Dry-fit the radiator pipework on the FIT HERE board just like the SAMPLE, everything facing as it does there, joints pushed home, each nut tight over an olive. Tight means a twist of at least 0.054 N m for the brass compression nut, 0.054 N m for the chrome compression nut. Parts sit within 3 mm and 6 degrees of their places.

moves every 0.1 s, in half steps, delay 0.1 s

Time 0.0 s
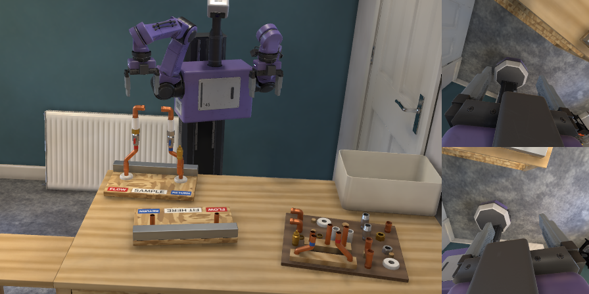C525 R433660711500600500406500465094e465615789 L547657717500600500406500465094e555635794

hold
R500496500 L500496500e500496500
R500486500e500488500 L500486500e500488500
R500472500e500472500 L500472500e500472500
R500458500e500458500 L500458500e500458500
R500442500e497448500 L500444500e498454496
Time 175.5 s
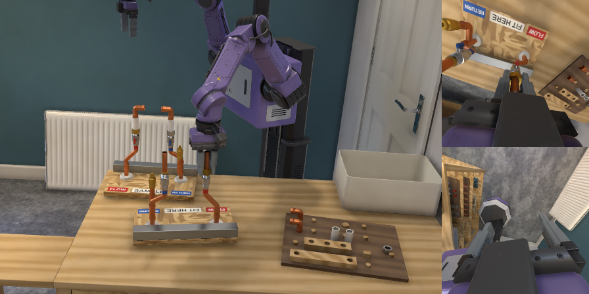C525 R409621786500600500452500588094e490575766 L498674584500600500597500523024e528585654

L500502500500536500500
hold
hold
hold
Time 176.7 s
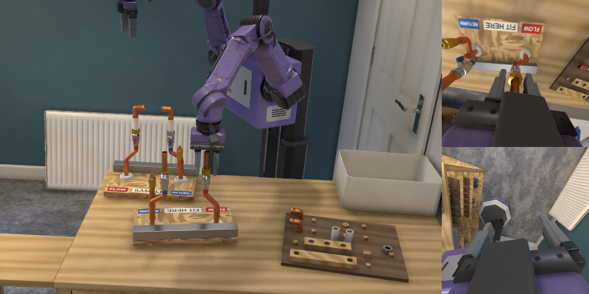C525 R409621786500600500452500588094e490576766 L498674584499600501600501506038e531585653

L498500499500358500500
L498500499500348500500e451520526
L500500500500346500500
L501500498500346500500
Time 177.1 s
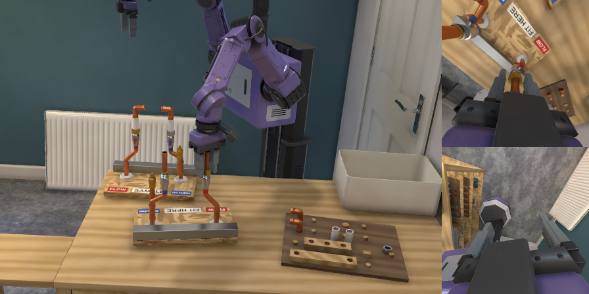C525 R409621786500600500452500588094e490575766 L498674583499600500558501581038e522588658

L501500498500346500500e463524520
L501500498500346500500
L500500500500346500500
L500500500500346500500e470522513
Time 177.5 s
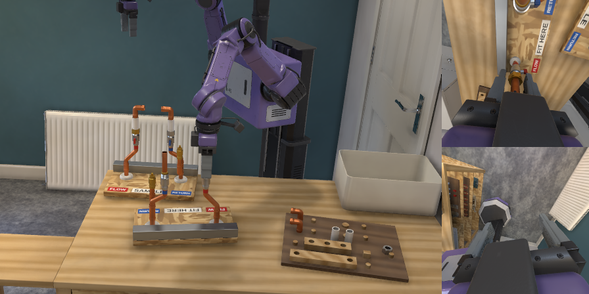C525 R409621786500600500452500588094e490575766 L498674583500600499475501597038e517591661

L500500500500346500500
L501500498500346500500e473522510
L501500498500346500500
L500500500500346500500e478520509
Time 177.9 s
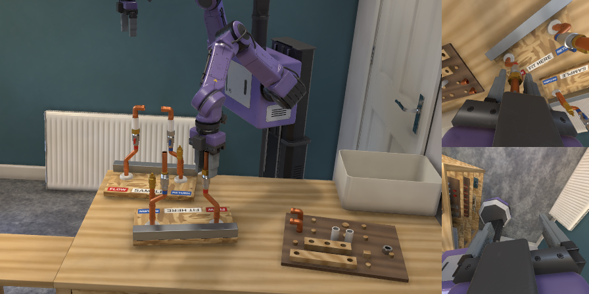C525 R409621786500600500452500588094e490575766 L498674583500600499415501552038e513594662

L500498500500346500500
L502500501500346500500e482520507
L502498501500346500500
L502500501500346500500e485516506
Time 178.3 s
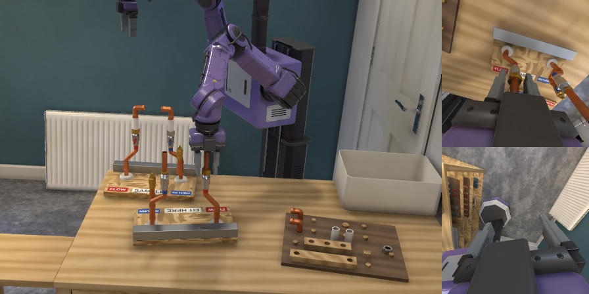C525 R409621786500600500452500588094e490575766 L498674583501600500409501458038e510598663

L500500500500346500500
L500500500500346500500e486514505
L500500500500346500500
L499500502500346500500e488514506
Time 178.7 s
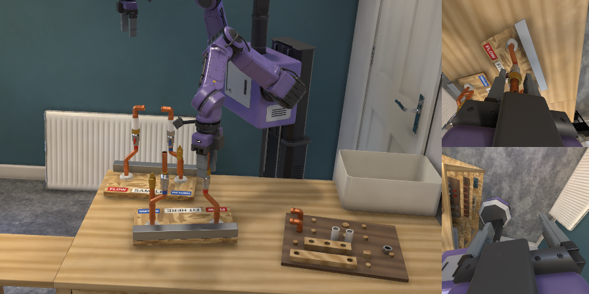C525 R409621786500600500452500588094e490575766 L498674583501600501474501404038e508600664

L500500500500346500500
L500500500500372500500
L500500500500418500500
L500500500
